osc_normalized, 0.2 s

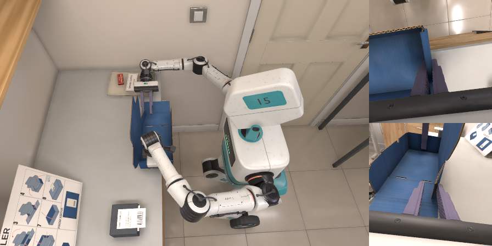R 517 -277 877, 2 93 -37, 100 -2 0, 30. L 478 24 870, 0 0 -100, 3 100 0, 9. Base. Camera 395 484 2005, -5 -51 -86, -100 9 1

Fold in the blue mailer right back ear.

[-0.121, 0.105, -0.002, 0.000, 0.000, 0.000, 0.54, 0.000, 0.000, 0.000, 0.000, 0.000, 0.000, 0.99, 0.000, 0.000, 0.000]
